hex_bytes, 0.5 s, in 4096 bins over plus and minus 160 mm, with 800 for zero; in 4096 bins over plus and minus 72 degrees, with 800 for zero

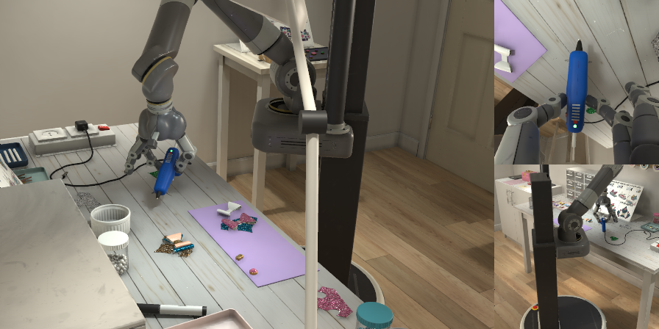R -172 635 1459, 6 95 29, -98 0 21, 28, tips 0 -27 175, 30 95 177, 0 24 178, -30 95 176. Base. Camera 1478, 2 39 92, 100 -4 0

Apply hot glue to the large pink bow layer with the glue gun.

85683B95E807818815E99800800800800800800800800800800800800800800800
